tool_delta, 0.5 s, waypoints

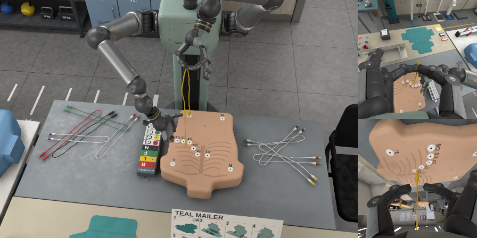R -47 1360 911, 53 84 -10, 18 1 98, 23, tips 0 -21 129, 23 103 129, 0 19 131, -23 103 129. L 12 932 912, -36 60 -71, -90 -2 44, 0, tips 0 9 130, 23 -78 145, 0 -5 132, -23 -77 145. Base. Camera 1571, -2 81 59, 100 2 0

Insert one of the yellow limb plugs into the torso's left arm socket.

R482500522501500500499t500500501i500500500m500499500r500500500 L500500499t500494496i500501500m500511493r500500500 B500500500
